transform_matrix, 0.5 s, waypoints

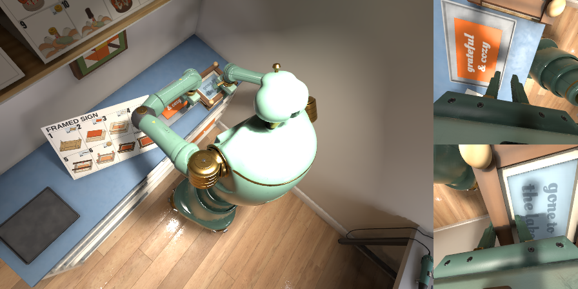R 443 -234 802, 1 -1 -100, 97 24 1, 38. L 441 24 888, 0 0 -100, -97 -24 0, 24. Base. Camera -36 485 1986, 18 -39 -90, -54 -80 24
right matrix: -0.238 0.971 0.012 0.443 0.971 0.238 -0.007 -0.234 -0.010 0.010 -1.000 0.802; gripper: 0.038
left matrix: 0.237 -0.971 -0.001 0.441 -0.971 -0.237 -0.004 0.024 0.003 0.002 -1.000 0.888; gripper: 0.024
base: 0.000 0.000 0.000

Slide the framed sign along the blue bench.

right matrix: -0.238 0.971 0.004 0.442 0.971 0.238 0.000 -0.234 -0.001 0.004 -1.000 0.803; gripper: 0.028
left matrix: 0.235 -0.972 -0.002 0.441 -0.972 -0.235 -0.004 0.024 0.003 0.002 -1.000 0.888
